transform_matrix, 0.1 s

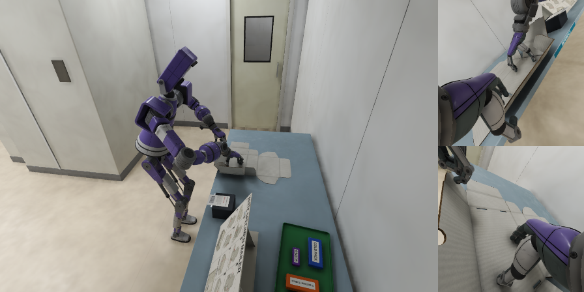R 472 -30 17, 1 1 -100, 71 70 1, 80, tips 15 -2 124, 21 94 125, 4 93 125, -13 95 122. L 348 154 45, 15 -9 -98, -85 49 -17, 30, tips 16 -16 107, 16 -78 108, 6 -43 74, -10 -40 66. Base. Camera 675 -1299 995, -19 82 -54, 98 20 -4
right matrix: -0.704 0.710 0.014 0.472 0.710 0.704 0.007 -0.030 -0.005 0.015 -1.000 0.017; gripper: 0.080; thumb: 0.015 -0.002 0.124; index: 0.021 0.094 0.125; middle: 0.004 0.093 0.125; ring: -0.013 0.095 0.122
left matrix: -0.498 -0.854 0.153 0.348 -0.867 0.491 -0.085 0.154 -0.002 -0.175 -0.985 0.045; gripper: 0.030; thumb: 0.016 -0.016 0.107; index: 0.016 -0.078 0.108; middle: 0.006 -0.043 0.074; ring: -0.010 -0.040 0.066
base: 0.000 0.000 0.000

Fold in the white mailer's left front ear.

right matrix: -0.704 0.711 0.005 0.471 0.711 0.704 0.000 -0.031 -0.004 0.004 -1.000 0.003; thumb: 0.015 -0.001 0.124; middle: 0.003 0.095 0.126
left matrix: -0.498 -0.854 0.152 0.349 -0.867 0.491 -0.086 0.154 -0.001 -0.174 -0.985 0.045; gripper: 0.031; thumb: 0.016 -0.015 0.107; index: 0.015 -0.079 0.107; middle: 0.006 -0.044 0.075
